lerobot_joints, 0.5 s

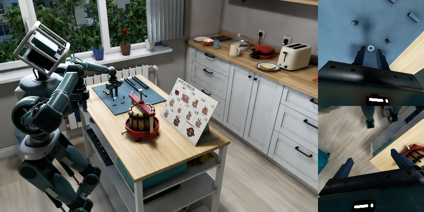R joints 127 48 -82 131 -48 99 -92, 248 -151 360, -1 0 -100, -1 100 0, 110. L joints 106 104 -126 80 -90 69 -68, 244 663 34, 0 0 -100, -70 -72 0, 33. Torso joints 380. Base. Camera 631 -1225 1000, -1 87 -49, 100 1 -1
{"right_j1.pos": 126.6, "right_j2.pos": 47.7, "right_j3.pos": -82.1, "right_j4.pos": 131.3, "right_j5.pos": -47.7, "right_j6.pos": 98.6, "right_j7.pos": -92.0, "right_grip.pos": 100, "left_j1.pos": 106.0, "left_j2.pos": 104.4, "left_j3.pos": -125.7, "left_j4.pos": 79.7, "left_j5.pos": -90.4, "left_j6.pos": 69.3, "left_j7.pos": -67.6, "left_grip.pos": 30, "t1.pos": 380.3, "forward.pos": 0.0, "left.pos": 0.0, "turn_left.pos": 0.0}

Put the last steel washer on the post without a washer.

{"right_j1.pos": 126.6, "right_j2.pos": 47.6, "right_j3.pos": -82.1, "right_j4.pos": 131.2, "right_j5.pos": -47.7, "right_j6.pos": 98.6, "right_j7.pos": -92.0, "right_grip.pos": 100, "left_j1.pos": 105.4, "left_j2.pos": 102.8, "left_j3.pos": -128.7, "left_j4.pos": 78.7, "left_j5.pos": -88.6, "left_j6.pos": 66.0, "left_j7.pos": -67.6, "left_grip.pos": 30, "t1.pos": 380.3, "forward.pos": -0.1, "left.pos": 0.2, "turn_left.pos": 0.0}
